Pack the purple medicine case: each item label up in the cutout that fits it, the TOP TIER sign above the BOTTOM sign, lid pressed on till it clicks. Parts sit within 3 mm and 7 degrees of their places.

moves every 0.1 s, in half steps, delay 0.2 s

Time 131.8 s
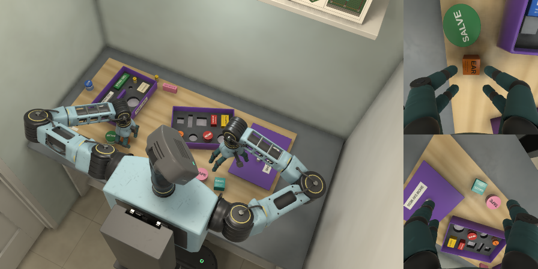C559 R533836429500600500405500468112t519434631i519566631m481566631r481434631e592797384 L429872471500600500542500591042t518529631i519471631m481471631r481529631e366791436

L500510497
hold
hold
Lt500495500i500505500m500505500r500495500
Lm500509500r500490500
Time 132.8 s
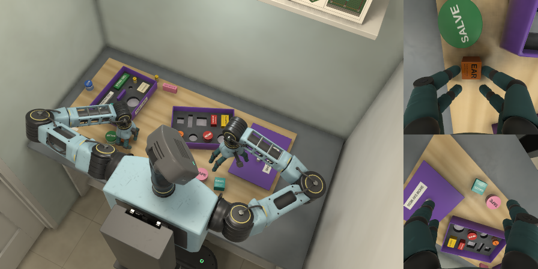C559 R533836429500600500405500468112t519434631i519566631m481566631r481434631e592797384 L429875471500600500542500591032t518524631i519476631m481477631r481523631e366792437

Lt500493497i500514495m500512496r500487496
L501496499i500513496r500490497
L501488499t500492498i500513496m500507498r500493498
L507476501
L529464512501496501500m500502500
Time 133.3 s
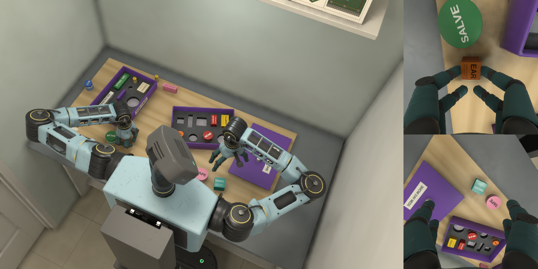C559 R533836429500600500405500468112t519434631i519566631m481566631r481434631e592797384 L429875471500600500542500591025t518521630i519479631m481489628r481511628e366792437

L555454525501490501500
L584450538500484500500
L603450546500480500500i500511497m500499501r500501501
L615454551500478500500t500494499m500498501r500502501e580536585
L619456555501478499500i500510497m500497501r500503501
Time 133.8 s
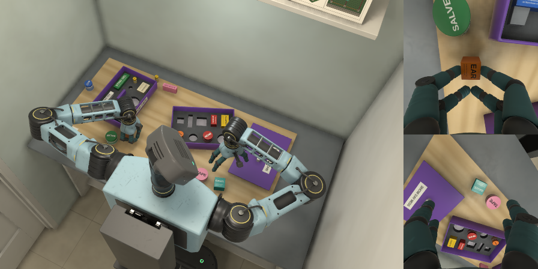C559 R533836429500600500405500468112t519434631i519566631m481566631r481434631e592797384 L434870474500600500540500592025t518520630i519479631m481492627r481508627e369794441

L622460555501478499500t500495499i500509498m500497501r500503501
L624464557501478499500t500496499i500507498m500496501r500504501
L625468555501476499500i500506498m500496501r500504501
L627472556503476500500r500503501
L627476556503476500500t500495498i500509497m500501500r500499500
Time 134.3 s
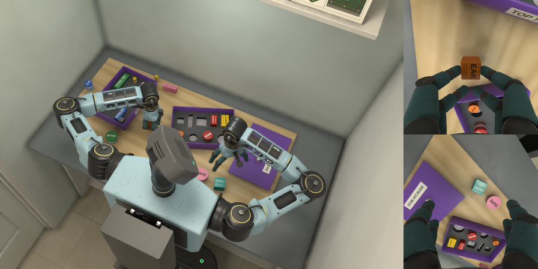C559 R533836429500600500405500468112t519434631i519566631m481566631r481434631e592797384 L458861486500600500525500597025t518521631i519479631m481489628r481511628e387801457

L622484555503476500500t500493498i500512497m500504499r500496499
L608494548501480499500t500492498i500513496m500505498r500494498
L586506539501484499500m500504498
L555518525t500493498m500502499r500498499
L529526512503494500500t500494499i500510497m500499501r500501501
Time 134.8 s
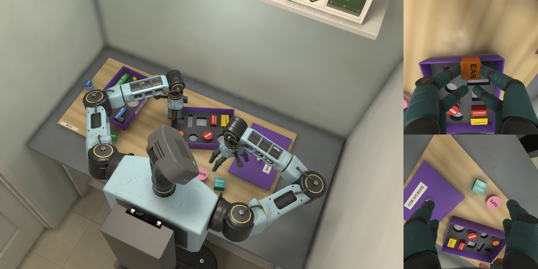C559 R533836429500600500405500468112t519434631i519566631m481566631r481434631e592797384 L480857496499600500510500599025t518520630i519479631m481489628r481511628e411804467

L510522504t500495499i500508498m500496502r500504502
Lt500496499i500507498m500495502r500505502
Lt500497499i500505499m500495502r500506502
L499502499t500498499i500504499m500495501r500505501
Li500503499m500496501r500504501
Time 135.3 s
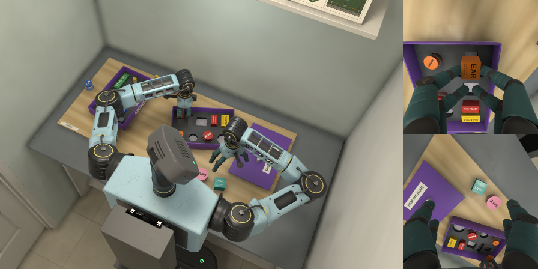C559 R533836429500600500405500468112t519434631i519566631m481566631r481434631e592797384 L489860500499600500504500600025t518521631i519479631m481488629r481511629e420805468

Lt500496499i500506498m500499500r500501500
Lt500493498i500511497m500505498r500495498
Lt500492498i500513496m500508497r500492497
Li500513496
L497498497t500491497i500514495m500506498r500495498
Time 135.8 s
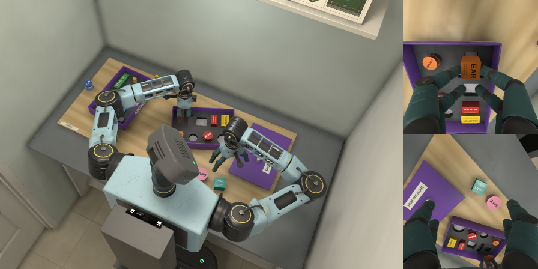C559 R533836429500600500405500468112t519434631i519566631m481566631r481434631e592797384 L489861500500600500504500600026t518521631i519479631m481485629r481515629e419805468

Lt500492498i500513496m500502500r500498500
Lt500493498i500511497m500499501r500501501
Lt500494499i500509498m500497502r500503502
Lt500496499i500507498m500495502r500505502
Li500506499m500494502r500506502
Lt500498500i500505499m500494502r500506502
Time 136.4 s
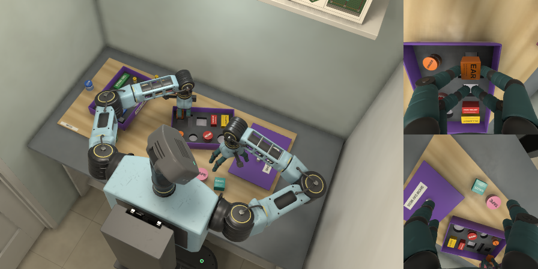C559 R533836429500600500405500468112t519434631i519566631m481566631r481434631e592797384 L489861500500600501504499600025t518520631i519479631m481491628r481509628e419805468

L500506500i500504499m500495501r500505501
L500518500497500500500t500498500
L501534501
L500544500t500497499
L500546500t500496498i500507498m500502499r500498499
